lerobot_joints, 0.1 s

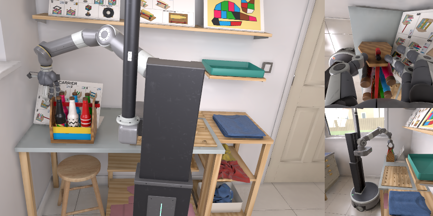R joints -51 62 28 55 -54 77 49, 411 662 242, 11 3 -99, 99 12 11, 46, tips 0 -43 176, 30 57 178, 0 26 177, -30 57 178. Torso joints 844. Base. Camera -971 51 814, 92 -2 -38, 1 -100 9
{"j1.pos": -51.4, "j2.pos": 62.2, "j3.pos": 27.8, "j4.pos": 54.7, "j5.pos": -54.2, "j6.pos": 77.1, "j7.pos": 49.1, "grip.pos": 30, "thumb_x.pos": 0.0, "thumb_y.pos": -43.3, "thumb_z.pos": 176.0, "index_x.pos": 30.3, "index_y.pos": 57.0, "index_z.pos": 178.1, "middle_x.pos": 0.0, "middle_y.pos": 26.4, "middle_z.pos": 176.8, "ring_x.pos": -30.3, "ring_y.pos": 57.0, "ring_z.pos": 178.0, "t1.pos": 844.2, "forward.pos": 0.0, "left.pos": 0.0, "turn_left.pos": 0.0}

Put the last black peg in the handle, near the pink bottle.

{"j1.pos": -51.6, "j2.pos": 60.2, "j3.pos": 27.6, "j4.pos": 54.0, "j5.pos": -53.9, "j6.pos": 79.8, "j7.pos": 47.3, "grip.pos": 58, "thumb_x.pos": 0.0, "thumb_y.pos": -58.0, "thumb_z.pos": 176.0, "index_x.pos": 30.3, "index_y.pos": 55.2, "index_z.pos": 178.1, "middle_x.pos": 0.0, "middle_y.pos": 55.1, "middle_z.pos": 177.7, "ring_x.pos": -30.3, "ring_y.pos": 55.1, "ring_z.pos": 178.0, "t1.pos": 844.3, "forward.pos": 0.0, "left.pos": 0.0, "turn_left.pos": 0.0}
